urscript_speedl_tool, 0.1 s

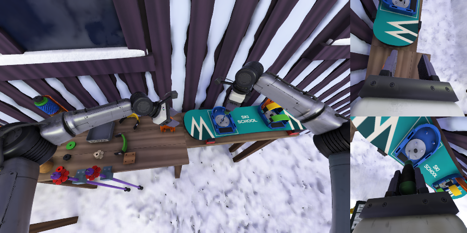R 272 439 376, 0 100 0, 48 0 88, 29. L -5 454 306, 70 71 8, 11 0 -99, 50. Base. Head -6 55. Camera 661, 0 82 57, 100 0 0

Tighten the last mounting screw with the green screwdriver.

speedl(in_tool([0.000, -0.002, -0.012, -0.02, 0.00, -1.75]), a=5) # right
rq_move(254) # right
speedl(in_tool([0.000, 0.000, 0.000, 0.00, 0.00, 0.00]), a=5) # left
rq_move(119) # left
set_base([0.000, 0.000, 0.00])
set_head([0.00, 0.00])
